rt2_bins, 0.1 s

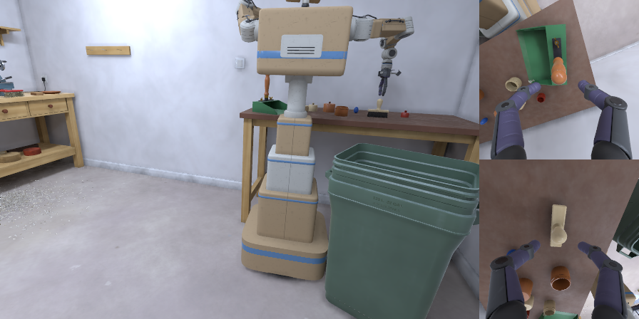R 377 -518 1011, -7 2 -100, -100 3 7, 62, tips 0 -39 145, 0 39 147. L 410 217 1147, 2 2 -100, 45 89 2, 62, tips 0 40 146, 0 -39 146. Base. Camera -1483 -24 1116, 93 21 -32, 23 -97 2

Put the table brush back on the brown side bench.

0 128 128 131 128 128 128 130 128 128 128 128 128 128 128 128 129 128 128 128 130 128 128 128 128 128 128 128 128 128
